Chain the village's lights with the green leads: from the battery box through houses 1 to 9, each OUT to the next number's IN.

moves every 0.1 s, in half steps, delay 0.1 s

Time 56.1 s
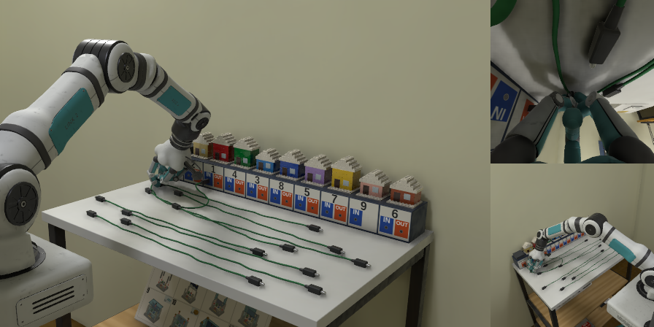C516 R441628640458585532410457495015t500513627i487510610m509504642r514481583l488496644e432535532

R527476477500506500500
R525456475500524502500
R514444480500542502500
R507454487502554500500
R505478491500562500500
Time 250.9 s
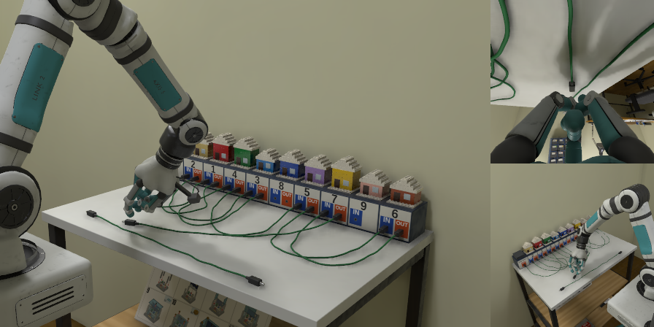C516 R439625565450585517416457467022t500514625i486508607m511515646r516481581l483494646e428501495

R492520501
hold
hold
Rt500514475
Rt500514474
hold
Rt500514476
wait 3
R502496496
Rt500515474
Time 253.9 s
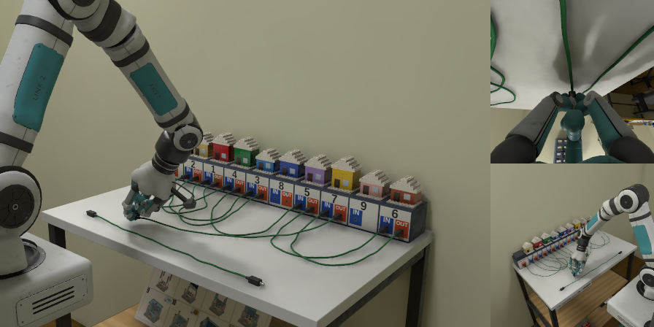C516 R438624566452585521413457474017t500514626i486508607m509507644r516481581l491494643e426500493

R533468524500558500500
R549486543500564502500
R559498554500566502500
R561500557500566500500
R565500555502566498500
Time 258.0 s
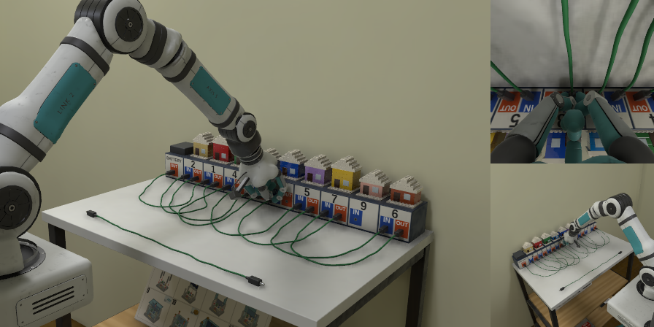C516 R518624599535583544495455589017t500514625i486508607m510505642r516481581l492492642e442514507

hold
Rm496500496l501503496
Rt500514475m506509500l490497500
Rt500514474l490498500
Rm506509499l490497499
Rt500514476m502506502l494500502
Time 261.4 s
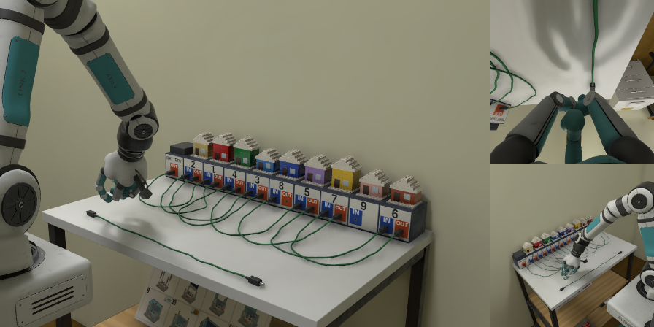C516 R419619578464585539410458510022t500514625i485508606m511515646r516481581l483494646e414495485

R450500490500476500500
R475500495500488500500
hold
hold
Rt500514474
hold
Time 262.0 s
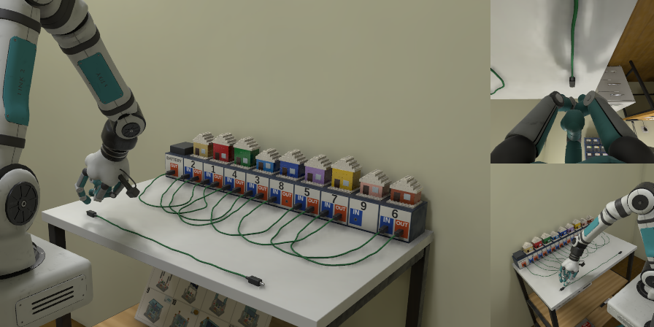C516 R412619577460585535409458500022t500514625i486508606m511515646r516481581l483494646e413495486

Rt500514476
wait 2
R500518498
R496540500
R492546503t500514474
R493536507500502500500
R494518503t500514476
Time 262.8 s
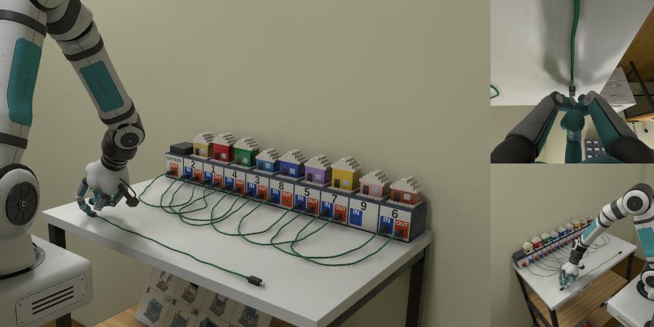C516 R412626577460585534409458500022t500514625i485508606m511515646r516481581l483494646e414497491

hold
Rl500501500
R500498498
hold
Rt500514474
hold
Rt500514476
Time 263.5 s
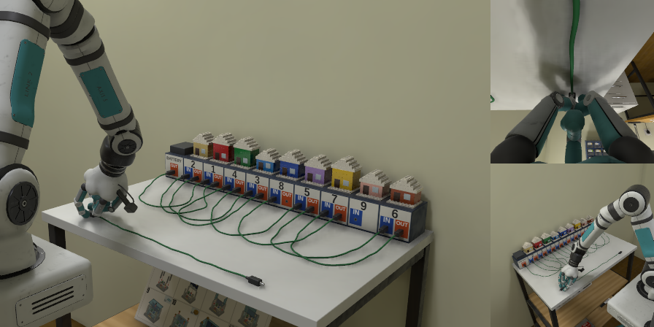C516 R411629578460585535409458501022t500514626i486508606m511515646r516481581l483495646e415498493

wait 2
R500496498
hold
Rt500514474
hold
Rt500514476
Rm494491499l510503499
Rm487483487l520506487
Rm487483487l520506487
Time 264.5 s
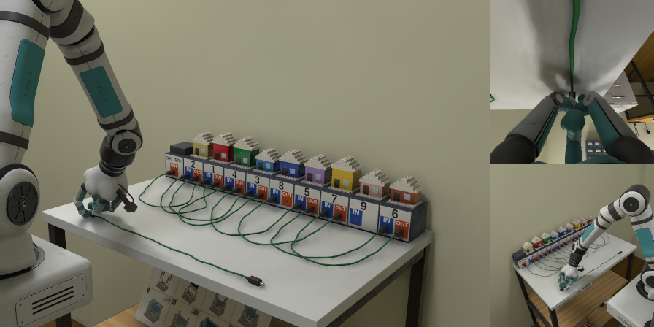C516 R411628578460585535409458501020t500514626i485508606m510513647r516481581l484495646e415498493

Rt500514475m487484486l520507486
R502498498m484486485l518510485
Rm483488485l517512485
Rt500514476m482488485
Rt500514477
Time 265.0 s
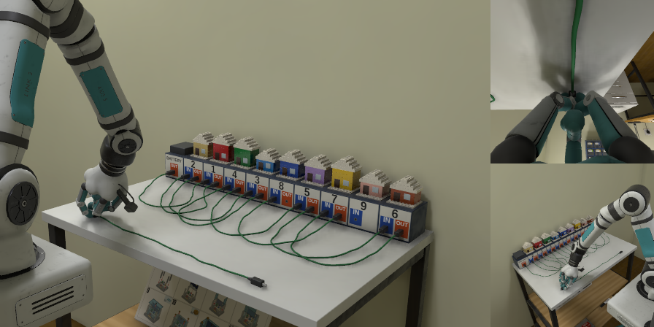C516 R411628578460585535409458501017t500514625i485508606m509506643r516481581l491493643e415498493

R500498498
hold
hold
R500478498500508500500
R502460498500518500500
R516450502500532500500
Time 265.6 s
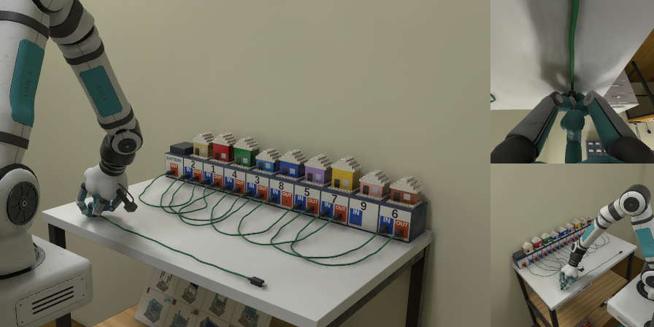C516 R411626578462585536410458504017t500514625i485508606m508507643r516481581l490494643e413496489

R540454511500548502500
R574472530500558502500
R604490544500562500500
R619500551500564498500
R619500551500566498500
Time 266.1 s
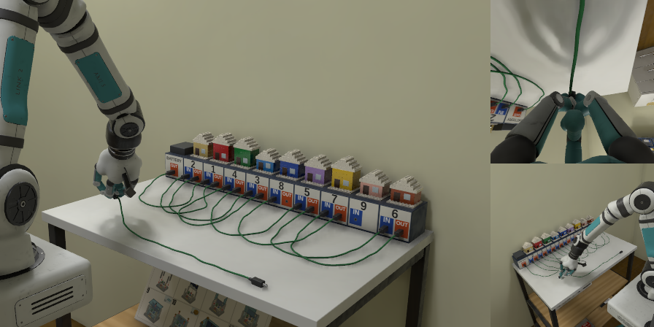C516 R429618586482585550422457546017t500514626i486508606m508507643r516481581l490494643e414495487

R612500545502562500500
R608500542502556500500
R608500530500552498500
R613500517500548498500
R621498498502542498500
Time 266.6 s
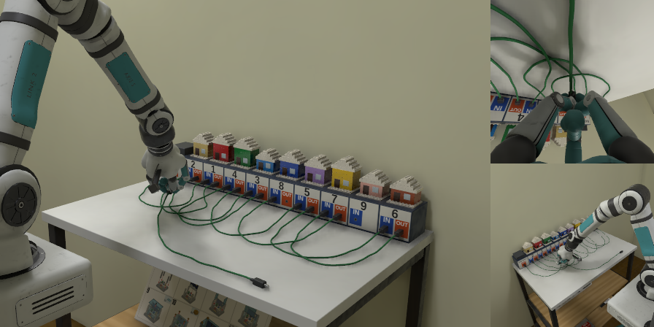C516 R460619597510585552456457579017t500514626i485508606m508507643r516481581l490494643e421500495

R629498481504538498500
R631498467504534498500
R630500459502528498500
R628500457502526498500
R626502459502526498500
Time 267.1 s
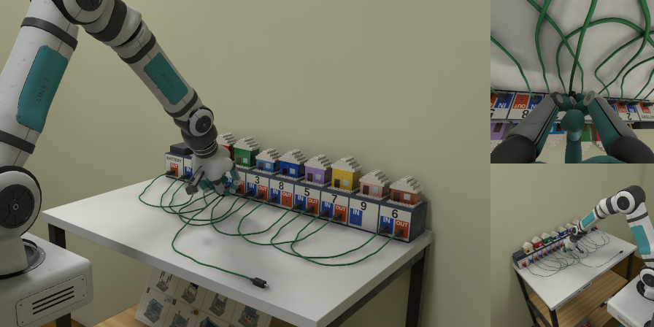C516 R491619592525584548480456587017t500514625i485508606m508507643r516481581l490494643e429502496

R613508471502522498500
R597518487500518498500
R567524502
R537522510
R515512508
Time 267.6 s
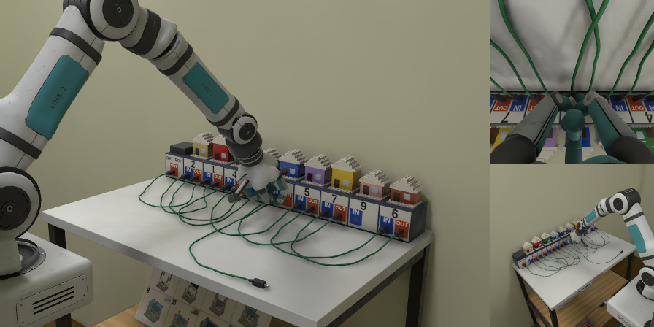C516 R520623587534583544495455589017t500514626i485508606m508507643r516481581l490494643e442510501

hold
hold
hold
hold
R505496505502502500500
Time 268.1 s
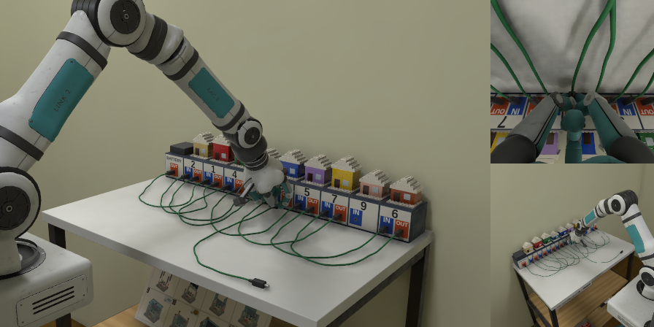C516 R521624588534583544495455589017t500514626i485508606m508507643r516481581l490494643e443511501

R510496513
R510496515
R510498513
R509496511
R509496509
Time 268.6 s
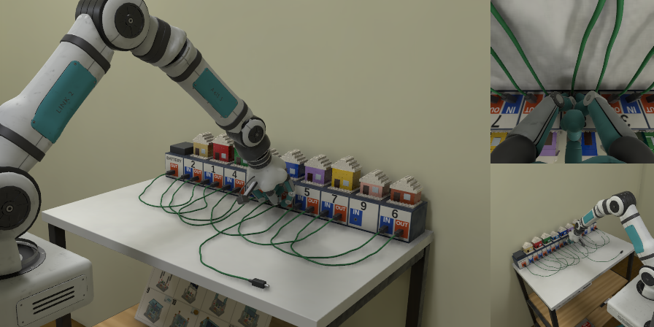C516 R523624591535583544495455589017t500514626i485508606m508507643r516481581l490494643e444513503

R507498509
R510500513
R512500515
R514500514
R514500513
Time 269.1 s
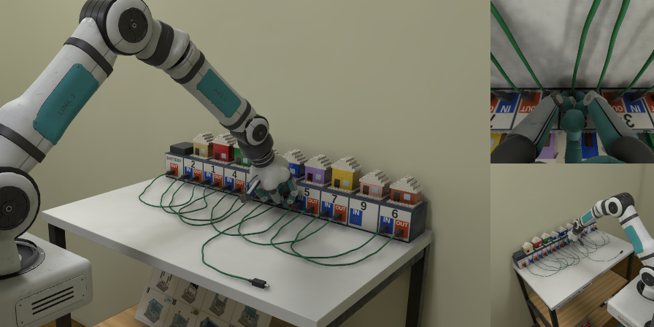C516 R525624593534583544495455589017t500514625i485508606m511504642r516481581l493491641e445515505

R509500509
R504500502
R500500496
R500500496
hold
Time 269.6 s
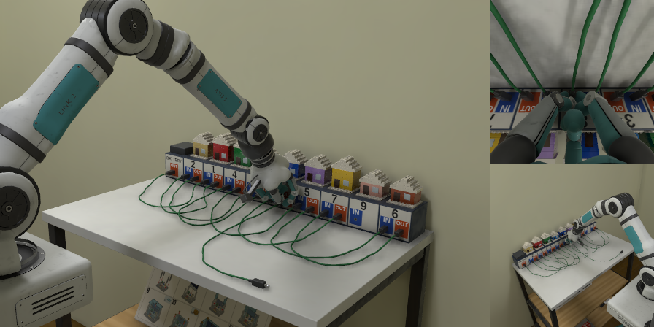C516 R525624593534583544495455589017t500514626i485508606m511504642r516481581l493491641e445515505

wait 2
Rm506508500l490497500
hold
R502498500t500514476m506509500l490497500
Rt500514475m507508499l489496500
Rt500514474m507508499l495498501
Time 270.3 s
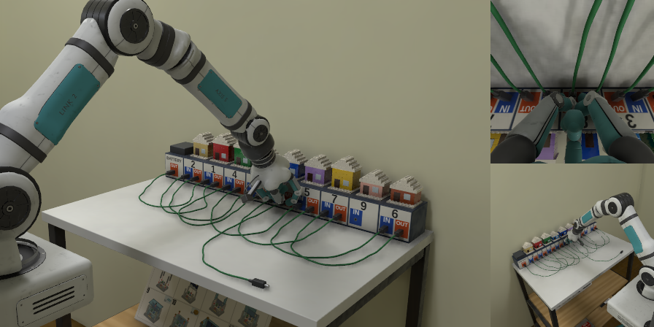C516 R525624594535583544495455589022t500514626i485508606m514511641r516481581l484489641e445515505

Rm509510501l499499501
Rt500514477m509509504
Rt500514477m507504506l503501500
Rm502496504l501500500
Rt500514476m498490502
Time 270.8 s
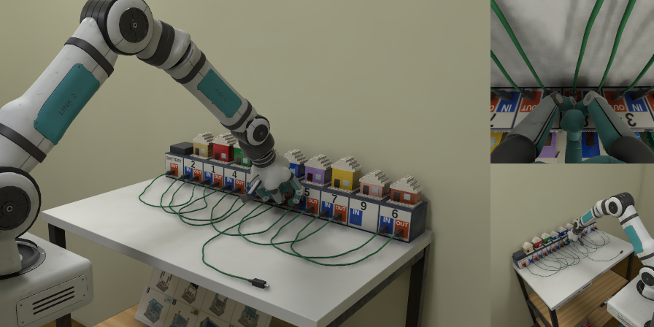C516 R525624593535583544495454589026t500514626i485508606m519517641r516481581l482488641e445514504

Rt500514475m497489501
Rt500514474
R498500496m501497501
R491500489496500502500t500514477m504506501
R484500482495500505500m504510500
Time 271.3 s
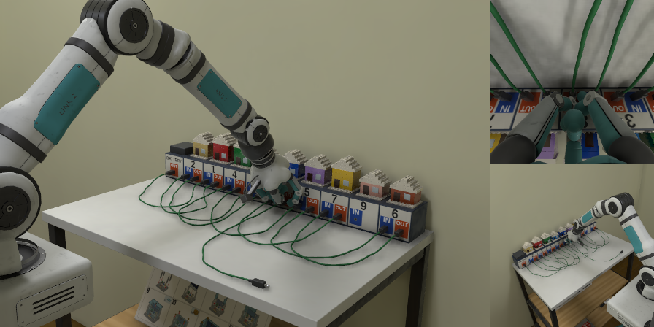C516 R525624593534583544495455589020t500514625i485507606m514506642r516481581l482487641e445514504

R482502480m503511500
R484504480t500514476m504510499
R490502487t500514475m506510500
Rt500514474m499501503l500503503
Rm493494502l501505504
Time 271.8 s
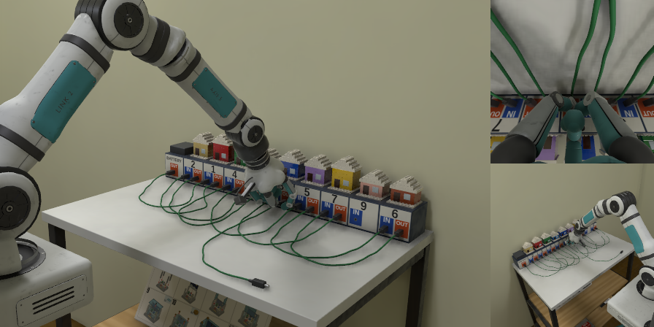C516 R521625589533585542496457590027t500514626i485508606m518519641r516481581l482487641e444512503

Rt500514477m491493501l501504503
Rm491494501l501505503
Rm495497502
Rt500514476m500501503l501502501
Rt500514475
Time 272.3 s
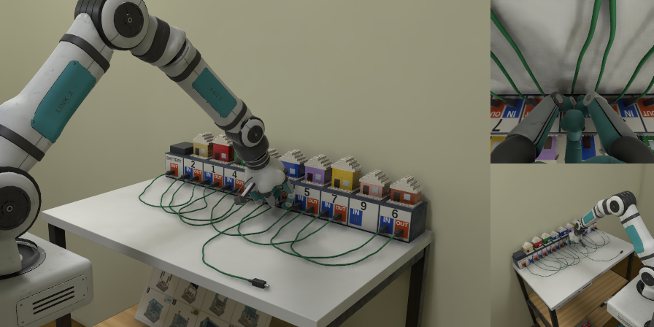C516 R521625589533585542496457590020t500514626i485508606m509513645r516481581l482494647e444512503

Rt500514474
hold
Rt500514477
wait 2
Rt500514476
Rt500514475
Rt500514474
hold
Rt500514477m494491499l510503499
Rm493489498l513504497
Rm492489496l513504496
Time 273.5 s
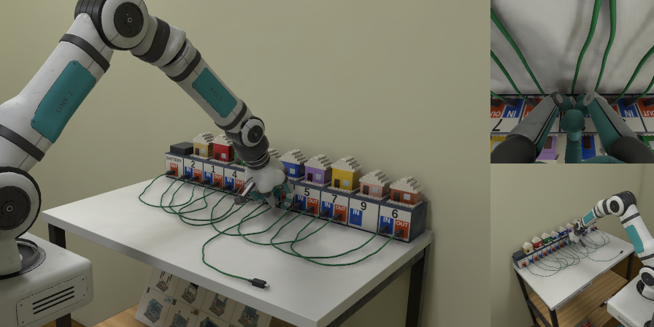C516 R521625589533585542496457590018t500514625i485507606m508511647r516481581l487495647e444512503

Rt500514476m493491495l512504494
Rt500514475m490488491l515507491
Rt500514474m487485487l517509488
Rm485484485l518511486
Rt500514477m484485485l518512485
Rl518514485
Rm483486485l517515485
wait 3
R504496500
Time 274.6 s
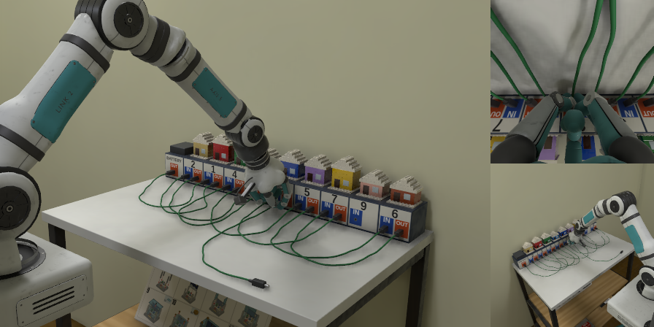C516 R521625589533585542496457590015t500514626i485508606m505507646r516481581l493497646e444512503

R508494501
R511492505
R511492511
R514494514
R514494516
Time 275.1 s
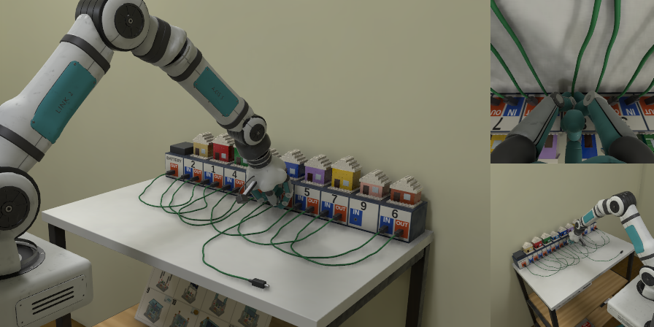C516 R522624590532585542496457590014t500514626i485508606m507502644r516481581l497495644e444513503

R516494518t500514474m489502498l499508500
R516492520m483504496l496513501
R514494518t500514477m482503495l494515502
Rm481501494l493515503
R507492509m480499492
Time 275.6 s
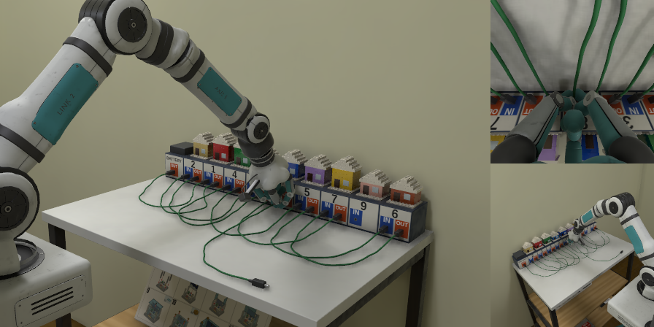C516 R524625591532586541497458591017t500514625i485507606m511498644r516481580l500492642e445515504

R502494504t500514476m479498490
R500496498
R498494496
R500494498
Rm493500497l502507496
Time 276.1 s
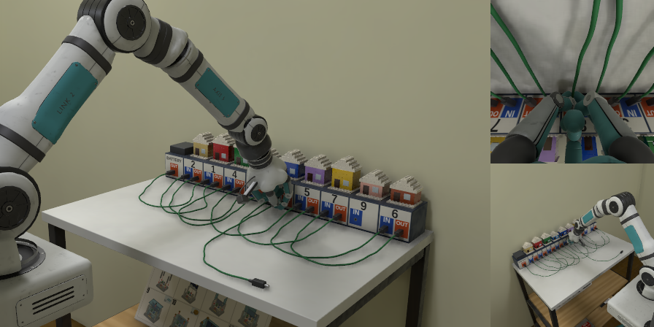C516 R522625590532585541497457590013t500514625i485507606m505503644r516481580l496496645e444513504

Rt500514477m490499495l501509495
Rm487498494l501512495
Rt500514476m498508500l489503501
Rt500514475m502511501l488502501
Rt500514474m503511501l488501501
